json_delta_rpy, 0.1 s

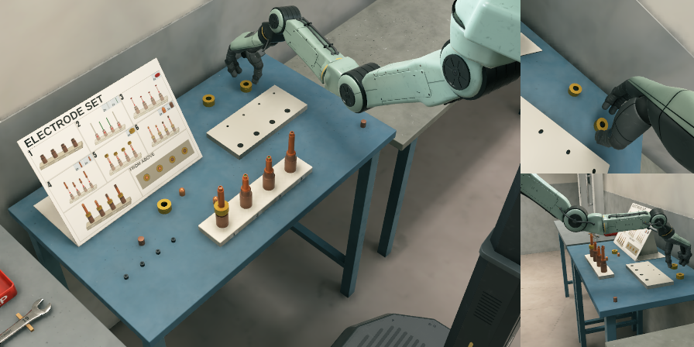R 802 -190 73, -1 1 -100, 100 3 -1, 48, tips 19 22 149, 31 90 150, 8 90 150, -13 49 80. Base. Camera -242 1038 1402, 42 -53 -74, -78 -63 0

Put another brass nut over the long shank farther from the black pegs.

{"arm": {"position": {"x": 2.8, "y": -4.4, "z": -3.9}}}
